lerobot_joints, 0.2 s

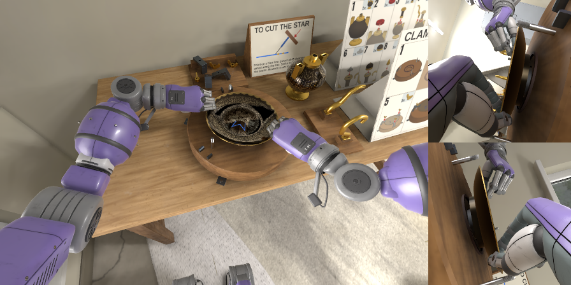R joints 89 78 -122 129 -66 -49 88, 425 -228 85, 79 -10 -61, 47 74 48, 0, tips 18 41 124, 17 53 124, 7 45 62, -10 43 55. L joints 59 8 -26 68 96 -74 -120, 535 -73 87, 37 -70 -62, 55 70 -46, 0, tips 18 -38 124, 17 -51 124, 6 -45 63, -10 -43 56. Torso joints 441. Base. Head -10 58. Camera 150 -12 509, 52 -9 -85, -18 -98 0
{"right_j1.pos": 88.6, "right_j2.pos": 78.4, "right_j3.pos": -121.6, "right_j4.pos": 129.2, "right_j5.pos": -66.2, "right_j6.pos": -49.3, "right_j7.pos": 88.5, "right_grip.pos": 0, "right_thumb_x.pos": 18.0, "right_thumb_y.pos": 41.0, "right_thumb_z.pos": 124.0, "right_index_x.pos": 16.6, "right_index_y.pos": 53.1, "right_index_z.pos": 124.1, "right_middle_x.pos": 6.7, "right_middle_y.pos": 45.0, "right_middle_z.pos": 62.4, "right_ring_x.pos": -10.0, "right_ring_y.pos": 43.5, "right_ring_z.pos": 55.2, "left_j1.pos": 59.1, "left_j2.pos": 8.2, "left_j3.pos": -25.9, "left_j4.pos": 68.1, "left_j5.pos": 95.7, "left_j6.pos": -73.7, "left_j7.pos": -120.0, "left_grip.pos": 0, "left_thumb_x.pos": 17.7, "left_thumb_y.pos": -38.0, "left_thumb_z.pos": 123.6, "left_index_x.pos": 16.9, "left_index_y.pos": -51.0, "left_index_z.pos": 124.1, "left_middle_x.pos": 6.4, "left_middle_y.pos": -45.1, "left_middle_z.pos": 62.6, "left_ring_x.pos": -10.1, "left_ring_y.pos": -43.4, "left_ring_z.pos": 56.0, "t1.pos": 440.5, "forward.pos": 0.0, "left.pos": 0.0, "turn_left.pos": 0.0, "pan.pos": -10.1, "tilt.pos": 58.0}

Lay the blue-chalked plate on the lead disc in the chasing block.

{"right_j1.pos": 88.5, "right_j2.pos": 77.7, "right_j3.pos": -122.2, "right_j4.pos": 128.4, "right_j5.pos": -66.4, "right_j6.pos": -49.8, "right_j7.pos": 88.7, "right_grip.pos": 0, "right_thumb_x.pos": 16.2, "right_thumb_y.pos": 78.2, "right_thumb_z.pos": 102.0, "right_index_x.pos": 23.5, "right_index_y.pos": 20.3, "right_index_z.pos": 102.2, "right_middle_x.pos": 6.7, "right_middle_y.pos": 44.9, "right_middle_z.pos": 62.2, "right_ring_x.pos": -10.0, "right_ring_y.pos": 43.5, "right_ring_z.pos": 55.2, "left_j1.pos": 58.9, "left_j2.pos": 8.0, "left_j3.pos": -26.0, "left_j4.pos": 67.4, "left_j5.pos": 95.5, "left_j6.pos": -73.5, "left_j7.pos": -120.9, "left_grip.pos": 0, "left_thumb_x.pos": 16.9, "left_thumb_y.pos": -74.1, "left_thumb_z.pos": 103.6, "left_index_x.pos": 23.8, "left_index_y.pos": -19.6, "left_index_z.pos": 103.4, "left_middle_x.pos": 6.4, "left_middle_y.pos": -45.0, "left_middle_z.pos": 62.4, "left_ring_x.pos": -10.1, "left_ring_y.pos": -43.4, "left_ring_z.pos": 56.0, "t1.pos": 440.3, "forward.pos": 0.1, "left.pos": 0.2, "turn_left.pos": 0.0, "pan.pos": -10.1, "tilt.pos": 57.9}
